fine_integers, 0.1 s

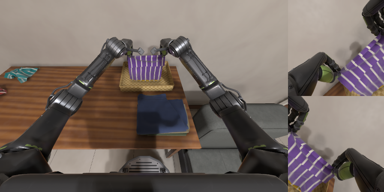R 701 -114 1005, 44 0 -90, 89 16 43, 0, tips 14 36 124, 21 51 125, 4 49 125, -12 47 121, -28 49 109. L 699 86 1004, 44 0 -90, -89 15 -44, 0, tips 16 -38 125, 22 -51 126, 4 -55 125, -13 -47 122, -28 -49 109. Base. Head 0 52. Camera 100 0 1353, 61 0 -79, 0 -100 0
70115,-11410,100501,17894,21119,4094,0,1445,3599,12413,2062,5105,12535,441,4904,12497,-1205,4705,12122,-2777,4887,10926,69894,8638,100396,-18011,20969,-4185,25,1602,-3767,12485,2236,-5083,12564,368,-5502,12545,-1256,-4651,12176,-2783,-4890,10943,0,0,0,0,9060

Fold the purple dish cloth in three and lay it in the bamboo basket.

72093,-11426,98989,17701,20890,4368,0,1652,5404,11750,2014,4206,12190,469,4518,12287,-1201,4690,12114,-2794,4907,10918,71871,8718,98888,-17814,20741,-4457,0,1673,-5691,11762,2045,-4110,12115,464,-4965,12294,-1256,-4646,12177,-2775,-4887,10943,-3,-14,0,19,9049
